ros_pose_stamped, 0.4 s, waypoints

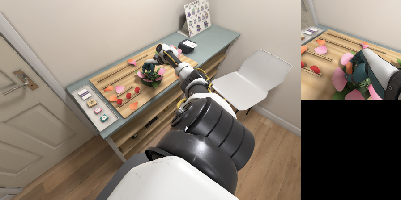R 465 -590 95, 10 41 -91, 98 -18 3, 25, tips 15 19 124, 15 74 125, 6 44 70, -10 40 63, -22 39 57. Base. Head -53 53. Camera 36 -66 691, 36 -48 -80, -80 -60 0
pose: {position: {x: 0.4645, y: -0.5903, z: 0.0954}, orientation: {x: -0.748, y: -0.629, z: -0.174, w: 0.124}}
gripper: {position: 0.0252}
thumb: {thumb_x: 0.0148, thumb_y: 0.0188, thumb_z: 0.1240}
index: {index_x: 0.0145, index_y: 0.0743, index_z: 0.1249}
middle: {middle_x: 0.0063, middle_y: 0.0437, middle_z: 0.0705}
ring: {ring_x: -0.0096, ring_y: 0.0403, ring_z: 0.0627}
little: {little_x: -0.0215, little_y: 0.0392, little_z: 0.0568}
base: {forward: 0.0000, left: 0.0000, turn_left: 0.000}
head: {pan: -0.926, tilt: 0.919}

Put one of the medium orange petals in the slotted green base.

pose: {position: {x: 0.4651, y: -0.5912, z: 0.0920}, orientation: {x: -0.746, y: -0.632, z: -0.169, w: 0.125}}
gripper: {position: 0.0215}
thumb: {thumb_x: 0.0149, thumb_y: 0.0213, thumb_z: 0.1237}
index: {index_x: 0.0148, index_y: 0.0727, index_z: 0.1250}
middle: {middle_x: 0.0063, middle_y: 0.0437, middle_z: 0.0704}
ring: {ring_x: -0.0097, ring_y: 0.0404, ring_z: 0.0626}
little: {little_x: -0.0214, little_y: 0.0392, little_z: 0.0568}
base: {forward: 0.0006, left: -0.0008, turn_left: 0.000}
